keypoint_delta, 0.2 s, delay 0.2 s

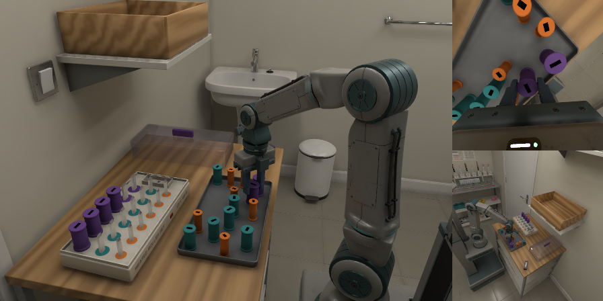R 83 562 844, 0 100 0, 84 0 55, 37. Base. Camera 1450, 0 46 89, 100 -1 0

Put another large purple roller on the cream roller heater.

R497429474502500507496500495
